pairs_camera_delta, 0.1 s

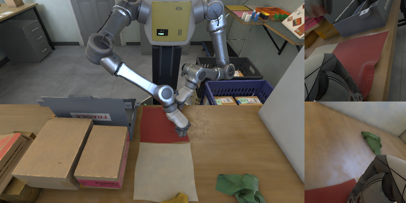R 142 158 790, 3 73 68, 68 49 -55, 0, tips 17 42 135, 18 55 135, 7 47 75, -11 44 67. L 149 42 919, 0 73 68, 73 -47 50, 0, tips 18 -46 133, 18 -58 134, 7 -48 68, -11 -46 60. Base. Camera 682, -1 -72 -69

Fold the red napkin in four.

R: position x=+0 y=-1 z=-2 rotation rx=+0.1 ry=-0.4 rz=+0.4 thumb thumb_x=+0 thumb_y=-1 thumb_z=-1 index index_x=-1 index_y=+4 index_z=+0 middle middle_x=+0 middle_y=+0 middle_z=+6 ring ring_x=+0 ring_y=-1 ring_z=+5 | L: position x=+0 y=+1 z=+0 thumb thumb_x=+0 thumb_y=-7 thumb_z=-2 index index_x=+1 index_y=+7 index_z=-2 middle middle_x=+0 middle_y=+0 middle_z=+0 ring ring_x=+0 ring_y=+0 ring_z=+0 | base forward=+0 left=+0 turn_left=+0.0
